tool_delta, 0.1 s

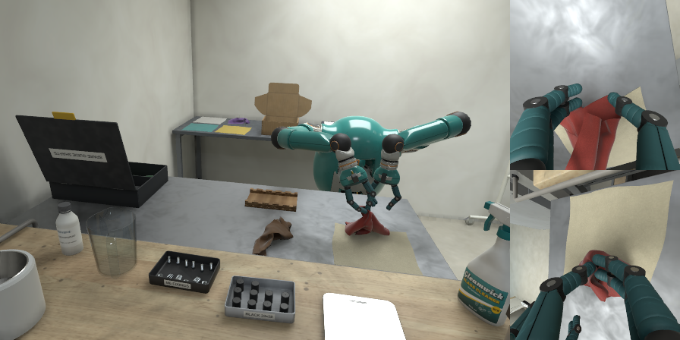R 390 504 990, 38 86 -35, -91 41 1, 0, tips 0 -8 145, 12 5 147, -12 7 145. L 497 544 1108, 0 100 0, 77 0 -63, 37, tips 0 27 145, 12 -26 146, -12 -26 147. Base. Camera 621, 1 36 93, 100 -3 0

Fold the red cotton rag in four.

R500500499500499500500t500505497i500495498m500498499 L498498503500500498500t500500500i500500500m500500500 B500500500
